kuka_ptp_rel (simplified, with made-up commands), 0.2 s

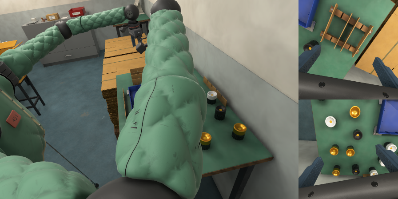R joints 111 51 -93 110 -74 97 -120, 703 -223 319, 0 -1 -100, 0 100 -1, 110. L joints 99 55 -89 95 96 -97 40, 819 376 234, 0 0 -100, 0 100 0, 110. Torso joints 578. Base. Camera 443 -677 638, 28 74 -61, 89 -44 -12

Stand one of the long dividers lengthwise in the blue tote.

R: PTP_REL {A1 -0.11, A2 0.26, A3 -0.02, A4 -0.08, A5 -0.04, A6 -0.07, A7 -0.33}
L: PTP_REL {A1 0.03, A2 -0.22, A3 -0.04, A4 -0.03, A5 -0.04, A6 -0.10, A7 0.18}
SET_base({forward 8.0, left -30.6, turn_left 0.00})
